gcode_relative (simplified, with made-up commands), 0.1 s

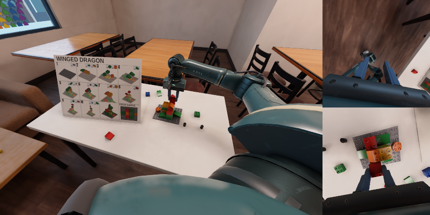R 502 -350 98, 0 0 -100, 73 69 0, 30. L 307 338 246, 0 0 -100, 82 -58 0, 40. Base. Head -30 44. Camera 101 -41 505, 63 -36 -69, -50 -87 0

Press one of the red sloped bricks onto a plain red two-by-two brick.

T1 G91 G1 X-0.3 Y0.4 Z-3.4 A0.0 B0.0 C0.0 S0.0
